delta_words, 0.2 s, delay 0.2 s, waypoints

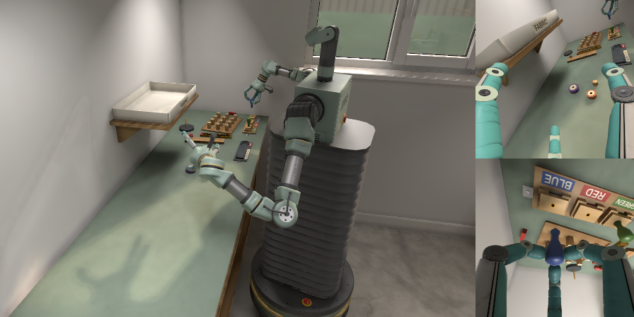R 91 743 2089, -44 90 -2, -37 -20 -91, 23, tips 0 -22 133, 18 11 132, -13 8 130. L -147 635 1218, -31 18 93, 94 -4 33, 142, tips 0 82 147, 71 -41 147, -71 -41 147. Base. Camera 875, 1 48 88, 100 -2 0

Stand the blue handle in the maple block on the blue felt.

R right 7 down 42 away 9 ccw 1 close 15t500503497i496494497m500501500 L right 0 tipaway 0 B500500500
